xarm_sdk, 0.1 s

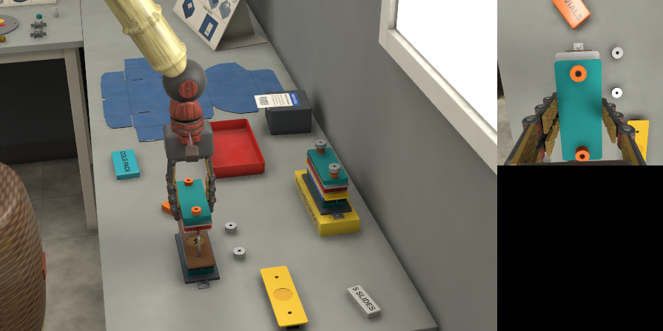R 509 27 135, 1 0 -100, 100 0 1, 55. Base. Camera 361 -1373 1059, 16 84 -51, 98 -19 -1
arm.set_servo_cartesian([508.6, 26.8, 134.8, 179.5, -0.1, 90.2])
arm.set_gripper_position(354)
base.move(0.0, 0.0, 0.0)

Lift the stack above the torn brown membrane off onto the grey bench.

arm.set_servo_cartesian([493.6, 27.0, 154.5, 179.6, -0.1, 90.2])
arm.set_gripper_position(191)
base.move(0.1, 0.0, 0.0)
